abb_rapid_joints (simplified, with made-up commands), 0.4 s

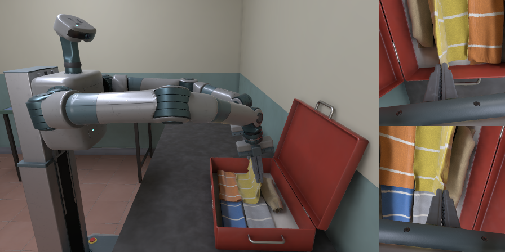R joints 98 16 -116 64 -80 64 -44, 800 -119 108, 20 2 -98, 98 1 20, 3. L joints 87 15 -92 63 -99 78 -40, 797 89 109, 20 -1 -98, -98 -1 -20, 2. Torso joints 676. Base. Camera 584 -1028 625, -6 95 -31, 100 6 -1
T_ROB_R: MoveAbsJ [98.3,15.7,-116.0,64.4,-80.1,63.6,-43.5], v10, fine, tool0;
T_ROB_R: g_MoveTo 2.6;
T_ROB_L: MoveAbsJ [87.5,15.2,-92.5,63.2,-99.1,77.9,-40.2], v10, fine, tool0;
T_ROB_L: g_MoveTo 2.5;
Set_torso [675.5];
Set_base [0.0,0.0,0.0];

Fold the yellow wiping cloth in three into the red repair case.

T_ROB_R: MoveAbsJ [97.4,15.4,-116.6,63.9,-82.2,60.9,-42.8], v40, fine, tool0;
T_ROB_R: g_MoveTo 0.0;
T_ROB_L: MoveAbsJ [86.7,15.4,-93.0,63.4,-101.5,75.0,-39.4], v40, fine, tool0;
T_ROB_L: g_MoveTo 0.7;
Set_base [0.0,-0.1,0.0];
